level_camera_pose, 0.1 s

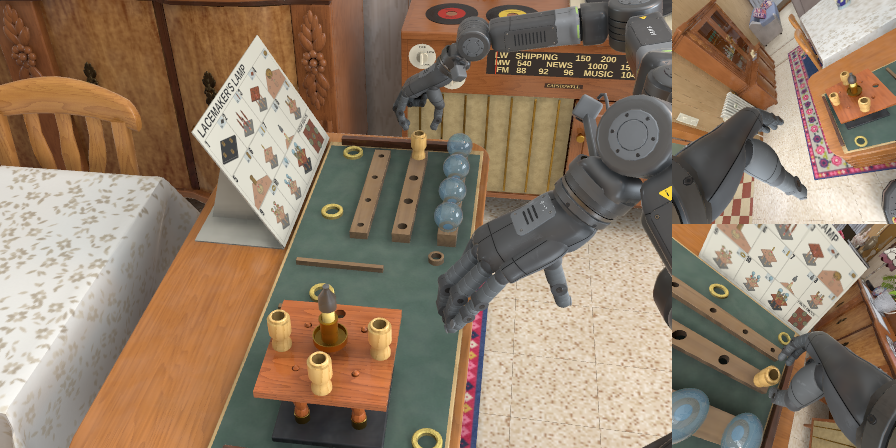R 132 877 1472, 0 100 0, -98 0 22, 44, tips 15 17 124, 24 76 125, 6 77 125, -10 41 66, -22 39 60. L 142 561 582, 0 100 0, 100 0 4, 96, tips 15 12 123, 21 -106 124, 4 -106 125, -13 -107 122, -28 -104 102. Base. Camera 994, -4 61 79, 100 6 0
R533719618500600500402500522044t500500500i500500500m500500500r500500500l500500500 L535640395500600500600500504096t500500500i500500500m500500500r500500500l500500500 B500500500

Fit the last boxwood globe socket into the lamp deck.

hold
